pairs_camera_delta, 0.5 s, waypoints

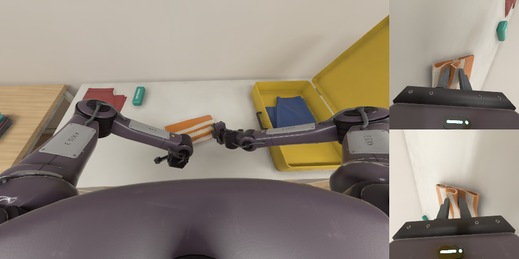R 113 -6 766, -25 -25 94, 24 92 30, 22. L -120 72 727, -24 -24 94, -24 -93 -30, 22. Base. Head -3 60. Camera 705, 0 -50 -87

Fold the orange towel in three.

R: position x=+4 y=+2 z=-18 rotation rx=-5.3 ry=+1.4 rz=-0.9 | L: position x=+4 y=+1 z=-19 rotation rx=-4.9 ry=+1.0 rz=-0.9 grip=-3 | base forward=+0 left=+0 turn_left=+0.0
